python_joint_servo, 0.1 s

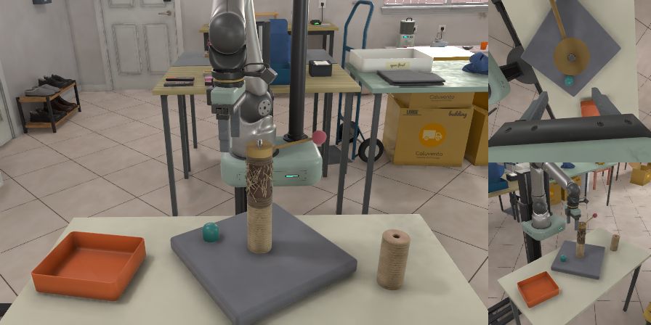R joints 53 10 50 105 -9 68 -77, 466 -62 308, 0 0 -100, 97 -22 0, 81. Torso joints 430. Base. Camera 1335 -32 641, -91 0 -41, 1 100 -2
arm.servo_j([0.921, 0.177, 0.871, 1.840, -0.150, 1.190, -1.346])
arm.gripper.move(0.081)
torso.move(0.430)
base.move(0.000, 0.000, 0.000)

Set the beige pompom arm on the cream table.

arm.servo_j([0.833, 0.178, 0.873, 1.742, -0.146, 1.287, -1.150])
